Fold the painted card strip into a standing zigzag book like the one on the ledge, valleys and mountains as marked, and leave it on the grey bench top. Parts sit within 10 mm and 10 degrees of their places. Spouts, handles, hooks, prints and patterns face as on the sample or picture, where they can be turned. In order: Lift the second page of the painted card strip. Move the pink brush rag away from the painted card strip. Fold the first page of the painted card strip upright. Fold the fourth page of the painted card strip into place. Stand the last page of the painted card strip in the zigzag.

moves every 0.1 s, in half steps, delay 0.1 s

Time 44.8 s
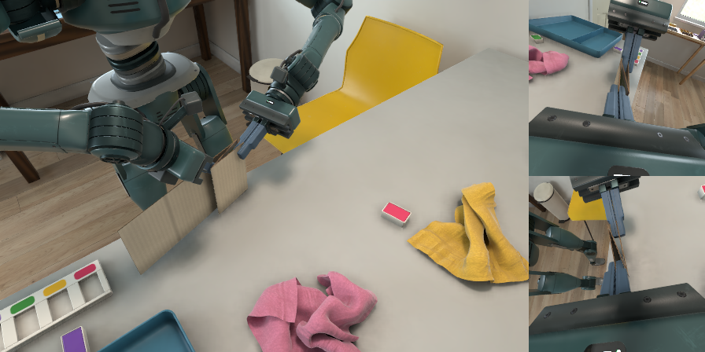C545 R470610372538577551579501439001e375552338 L481611380442533426421500561001e537585491

hold
L493502500
L503502495
R506498499 L518502488
L542502482
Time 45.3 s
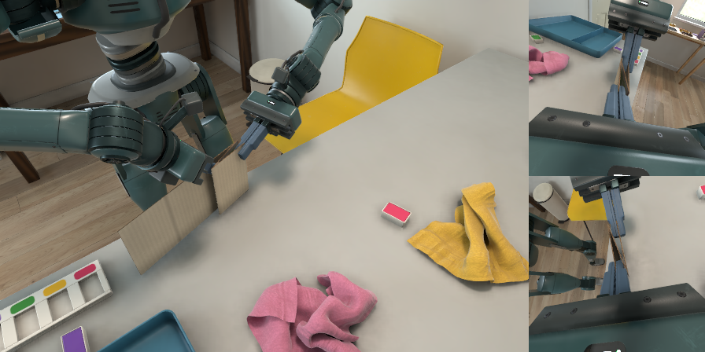C545 R470610372539577550579501438001e375552338 L482611379441533426422500562001e537585491

L564504482
R502500501 L581506493
R500502500 L587506509
R500504500 L584508526
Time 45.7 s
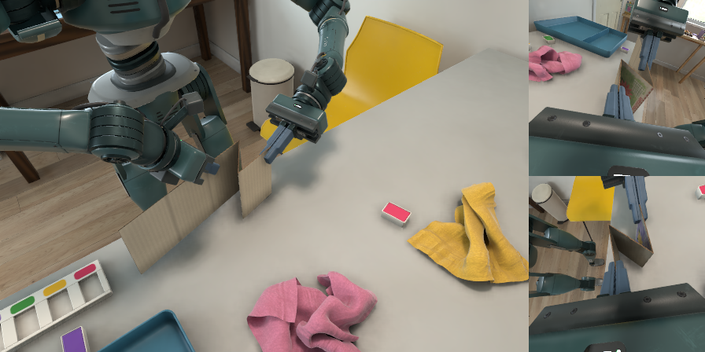C545 R471610372539577550578501438001e375552338 L496611377441533427422500563001e536587491

R500506500 L571508534
R500506500 L549508532
R498506499 L528508523
R498508499 L516510513
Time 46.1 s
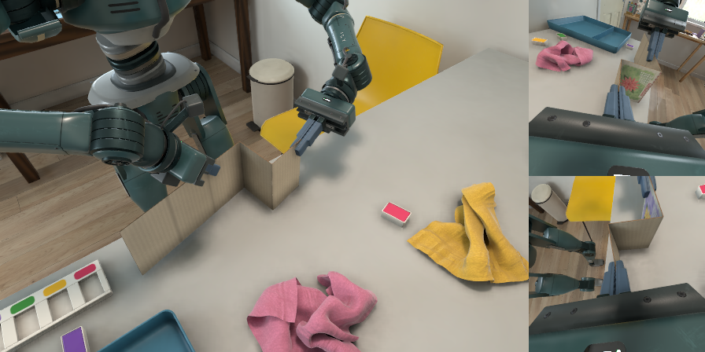C545 R471611372540577550578500438001e375553339 L509612383441533427422500563001e536586497

R500508500500500500529 L508512505503498499530
hold
hold
hold
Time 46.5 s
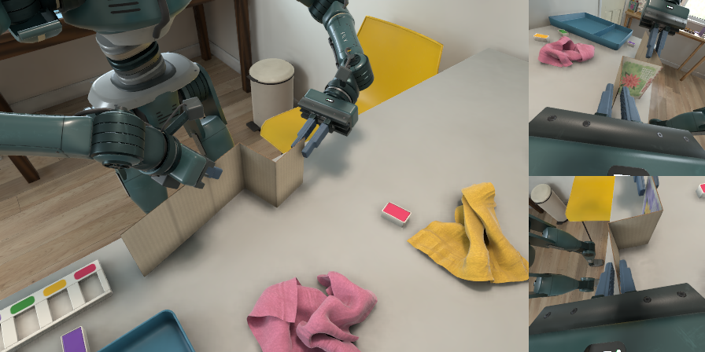C545 R471612372540577550578500438016e375553339 L510614385441534427422500562019e536586499

hold
hold
L500500500
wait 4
L499498502
hold
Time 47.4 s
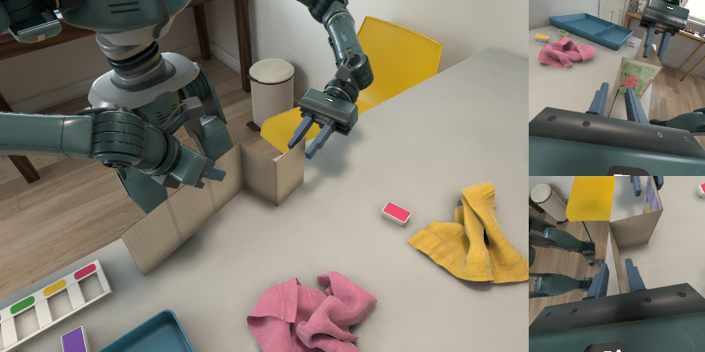C545 R471612372540577550578500438030e375553339 L510614385441534427422500562030e536586499

hold
hold
R494500491 L500490500
R486500481 L500478500
R475500469 L496464500501500498500
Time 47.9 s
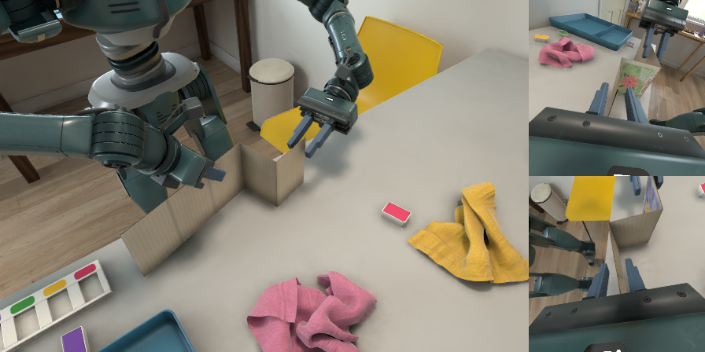C545 R470612371540577550578500438030e375553339 L510613385441534427422500562030e536586499

R467500459 L487456499505500496500
R457498448 L473456497511500490500
R451498440 L457462493520500484500
R449500436 L437474490529502478500
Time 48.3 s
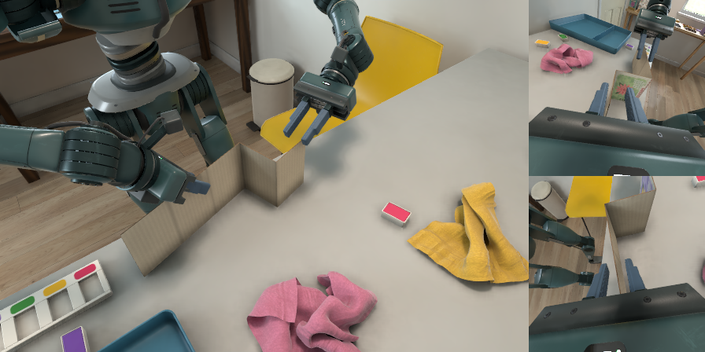C545 R463612363540577550578500438030e368553340 L507604384443539428422500562030e540580498

R449500436e468490508 L424488489534502474500
R449498436 L419494488535500472500
R449498439 L423494490536498471500
R454500446 L432494491534498474500
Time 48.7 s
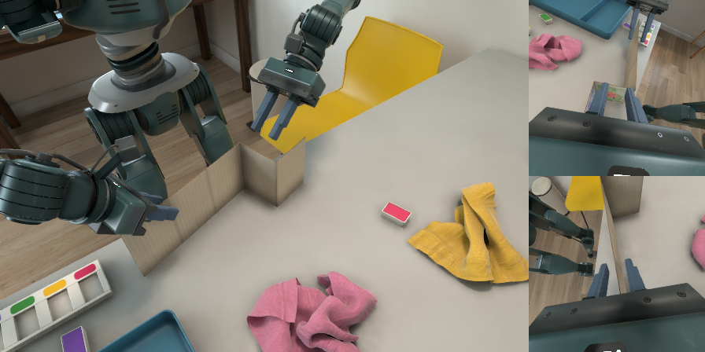C545 R452612348540577550578500438030e360552342 L491601382452565441423500563030e544568484

R461500453 L442496494529498478500
R474498466 L457498496520498484500
R485500479 L473498497511500490500
R494500491 L488498500508500495500
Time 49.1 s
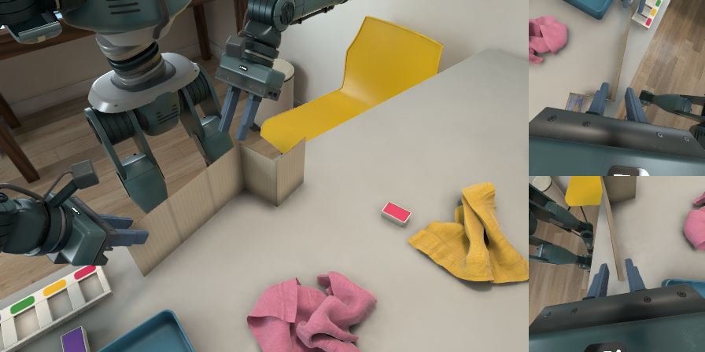C545 R443612338540577550578500438030e356552344 L478600381465583456422500562030e542560465

L496500500503500499500
R500500500 L500500500
hold
hold
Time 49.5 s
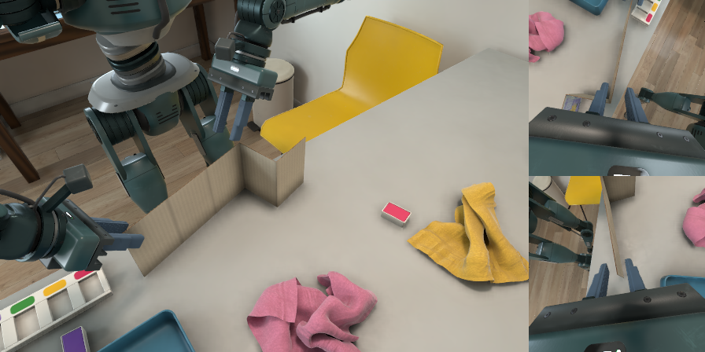C545 R443612337540577550578500438030e356552344 L477599381467585459422500562030e541559462

L501508498
L499516497500502500500
R500502500 L499526497
L499536497
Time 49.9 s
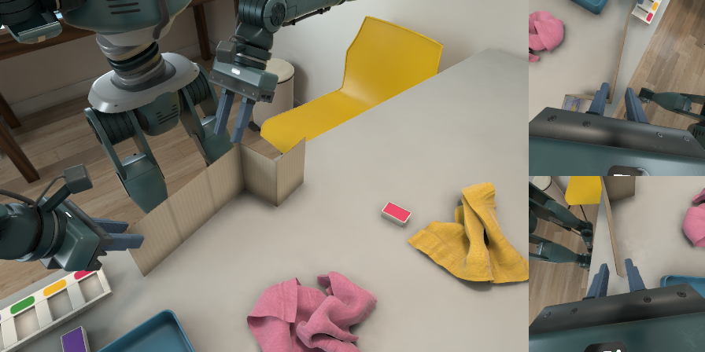C545 R443612337540577550578500438030e356552344 L477601380467585459422500563030e540560462

L499538497
R500500500500500500470 L500536500500502500469
L500526500
L500516500
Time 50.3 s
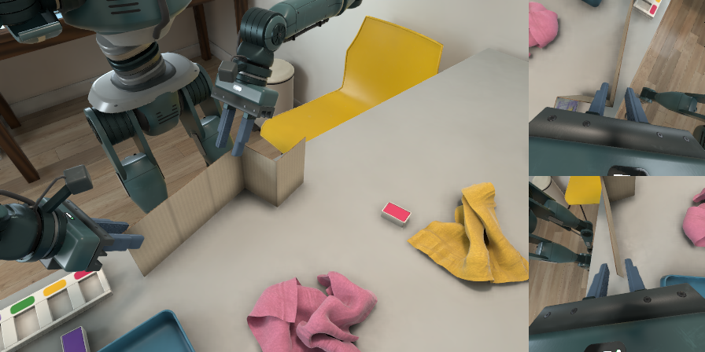C545 R443612337540577550578500438025e356552344 L477609380466585459423500564029e540564462

L500508500
hold
hold
hold
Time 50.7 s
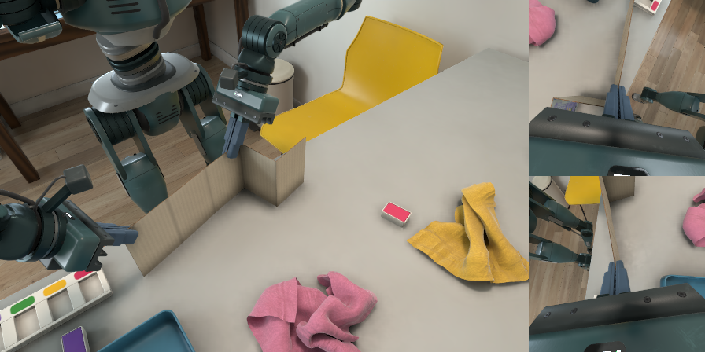C545 R443612337540577550578500438001e356552344 L477611380466585459423500564001e539565463

hold
R500494500 L500494500
R497488501 L500488500
R489486510 L500486500
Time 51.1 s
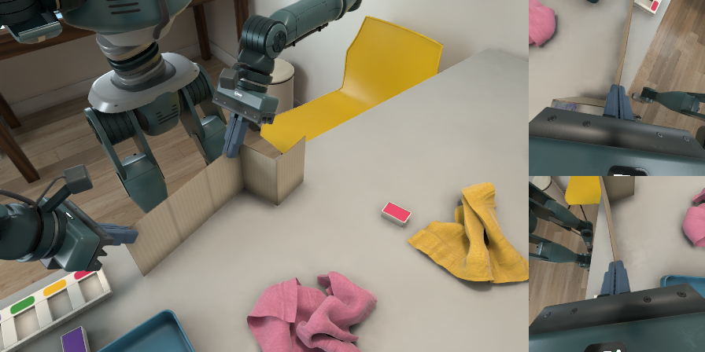C545 R443611337540577550578500438000e356552344 L477611380466585459423500564000e539565463

R480490520 L500490500
R473494535 L500494500500498500500
R473498549501498498500 L500498500500496500500
R480498563501494498500 L499498497500494500500
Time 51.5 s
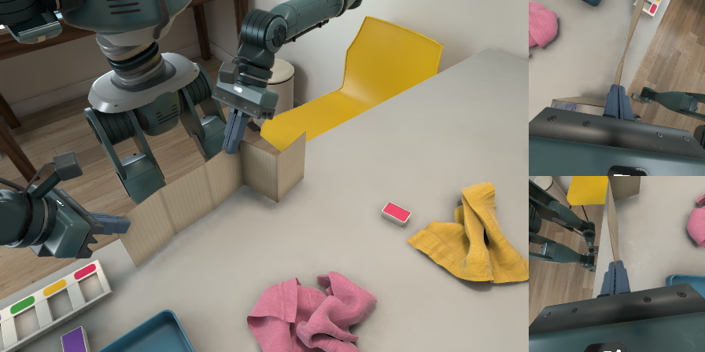C545 R438609341540577550578500437000e350550346 L477609380466585459423500563000e540564463

R494498572502492501500 L500500496500492500500
R512500577502490501500 L499500494500490500500e499494494
R532500576501488498500 L499502494500488500500e499494494
R553500565501486498500 L499500494500488500500
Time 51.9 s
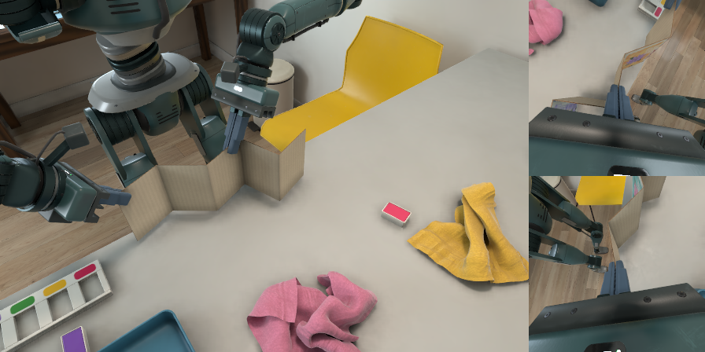C545 R436609356537577552581501442000e346550349 L478608379469585457419500558000e540563462

R569500555501486498500e569504466 L500500496500486500500
R582500539500486500500 L500500496500484500500
R586500525500486500500 L500500496499484502500
R584500509501486498500 L500500496499486502500
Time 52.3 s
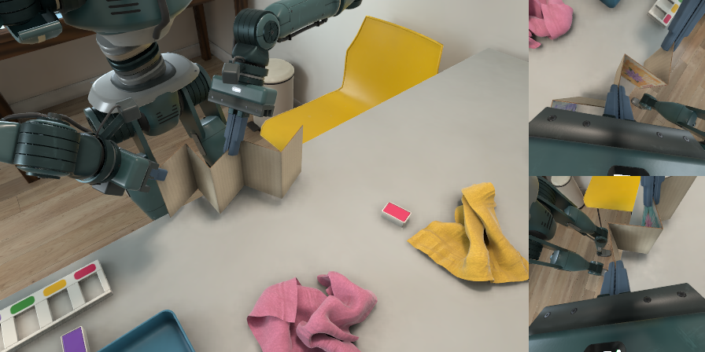C545 R450609368531577556588500452000e360551342 L478608378474585454413500549000e539563461

R579500499501486498500 L502500494500486500500
R568500491501486498500 L502500494500486500500
R554500487501488498500 L503500495499484502500
R543500485501486498500 L502498494499484502500
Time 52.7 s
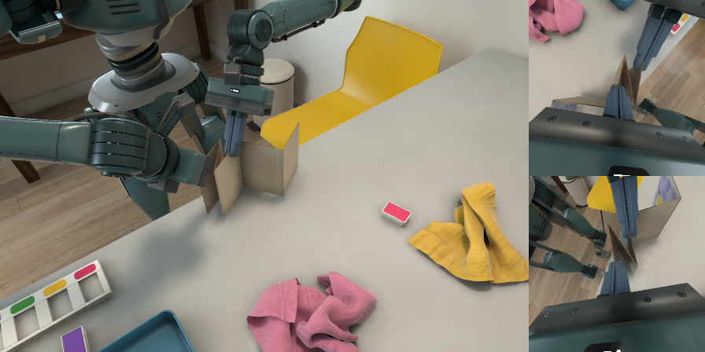C545 R468609369524577560593500463000e380553338 L479609377480585451408500538000e538564460

R535500487501486498500 L502498494497486501500
R525500490501488498500 L497500493499486502500
R517498492501490498500 L489498495499490502500
R513498494499494497500 L488498497499494502500
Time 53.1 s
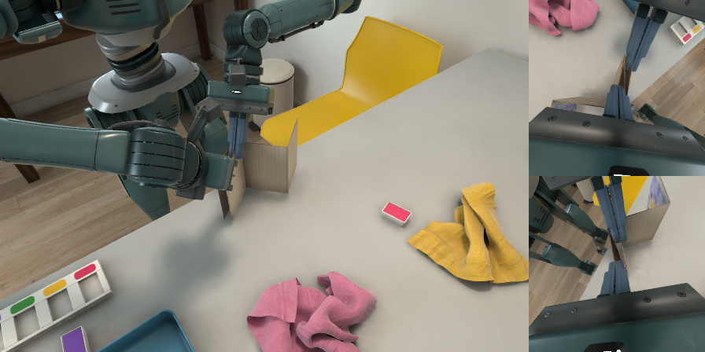C545 R474609366516577562597501475001e391555338 L481609376487585449403500525000e538565459

R512500496499496497500 L488498497498496503500
R511500498499498497500 L488500497498498503500
R507500497501500498500
R494500501
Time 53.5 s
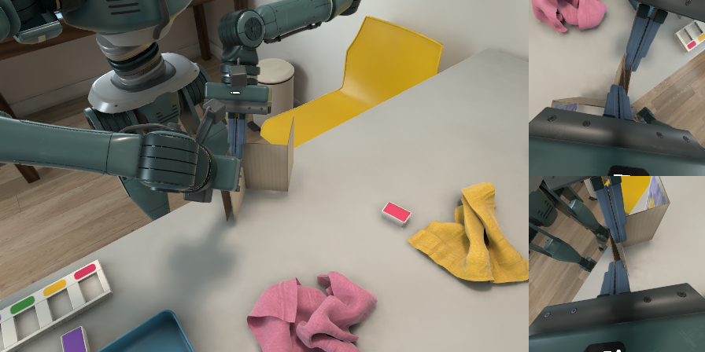C545 R475609365512577563598501481001e395555339 L481609375491585448402501518000e537565458

R478498500
R453498496
R433500485
R425504468e433492500 L499502502
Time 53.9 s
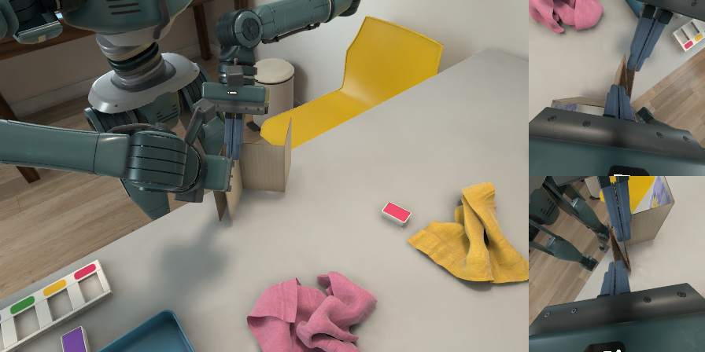C545 R470609365512577563598500481000e389555338 L480609375490585448402500520000e537565457

R424506451 L499506502
R438508438 L499508502
R455508437 L497510501
R473508449 L497508501
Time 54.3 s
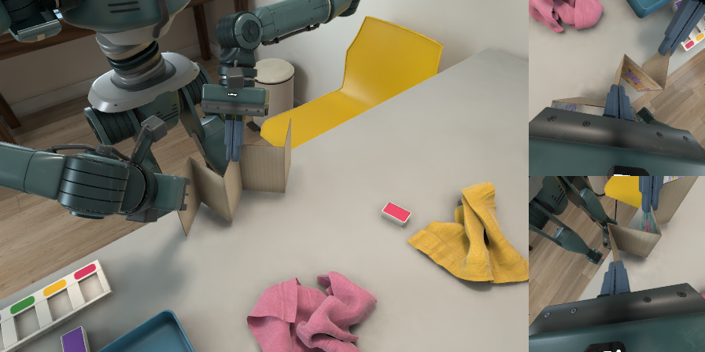C545 R455610355512577563598500481001e376554338 L480610375490585448402500519001e536566457

R486506467 L499506502
R494504484 L500504500
R497502493500502500523 L500504500499500502523
hold
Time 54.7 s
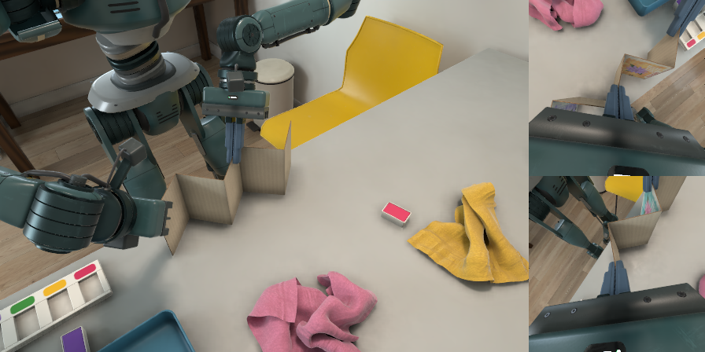C545 R451612348512577563598500481000e375554339 L480611375490585448402500520000e536566457

L500500500
hold
hold
hold
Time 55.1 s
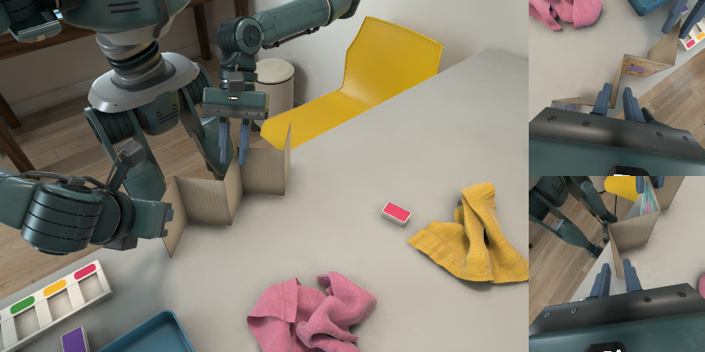C545 R451612347513577563598500480024e375554339 L479611375489585448402499520023e536567458

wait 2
R500492500 L500492500
R500480500 L500480500
R497464498 L500466504
R491452496 L501452510
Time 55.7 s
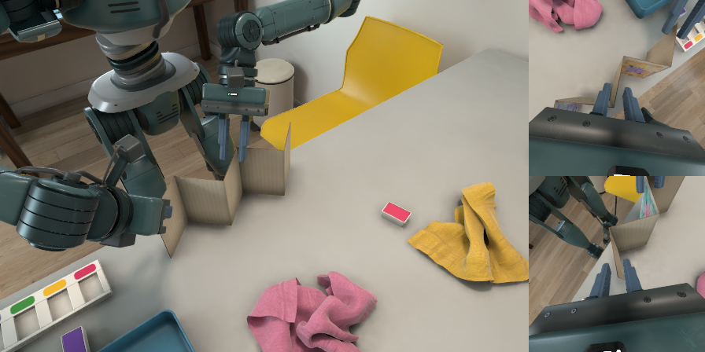C545 R451609347513577563598500480024e375554339 L479608375489585448402499520023e537566457

R479444491 L499442523
R465438487 L499438538e518460516
R450438482e457472508 L500440552
R440442478 L497444563
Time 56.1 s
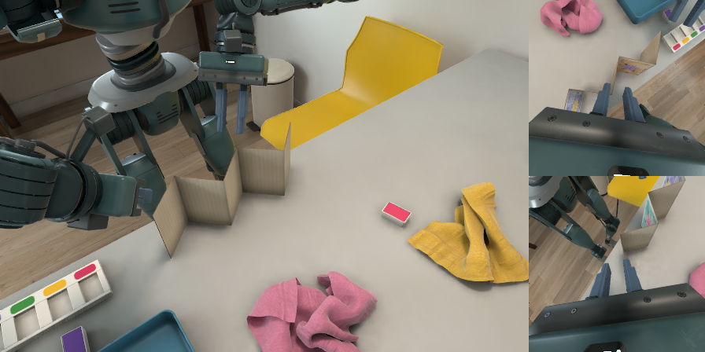C545 R445596345513577563598500480024e370549339 L479596381489585448402499520023e539559459

R444452480 L497452560
R451460480 L498458554
R464472486 L500472540
R478480490 L501482524
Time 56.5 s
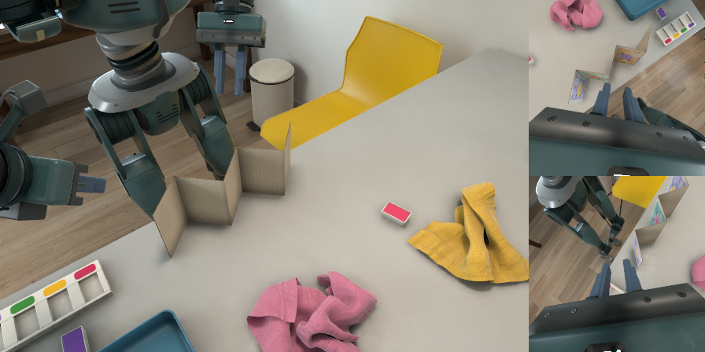C545 R433586340513577563598500480024e360545342 L479585394489585448402500520023e543553466

R489490495 L500492512
hold
hold
hold
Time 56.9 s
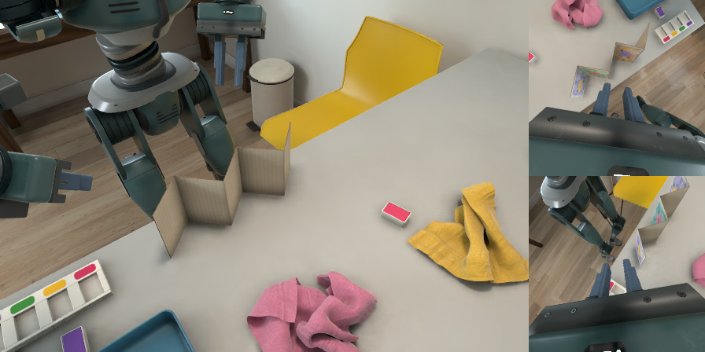C545 R431584339513577563598500480024e358545342 L479584396489585448402499520023e544551468

hold
hold
hold
hold
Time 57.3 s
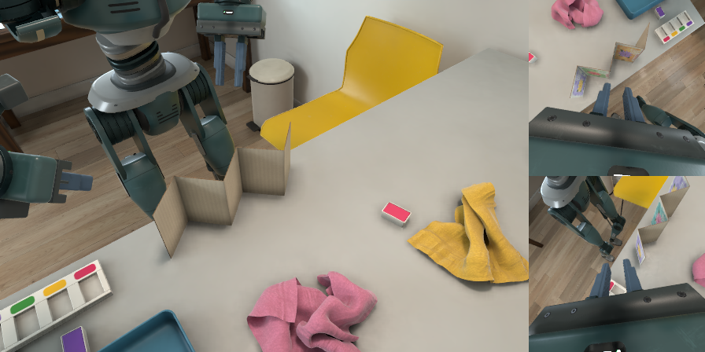C545 R431584339513577563598500480024e359545342 L479584396489585448402499520023e544551468

hold
hold
hold
hold
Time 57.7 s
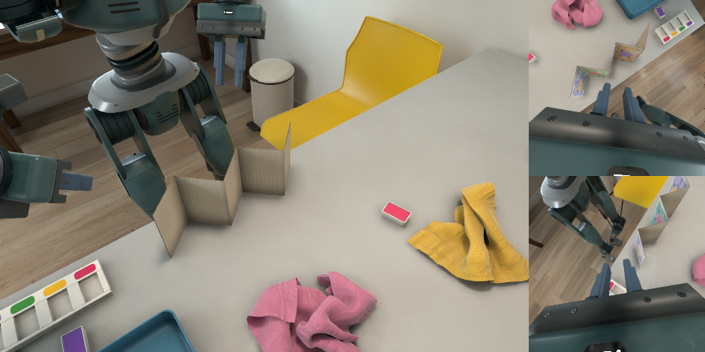C545 R431584339513577563598500480024e359545342 L479584396489585448402499520023e544551468

done
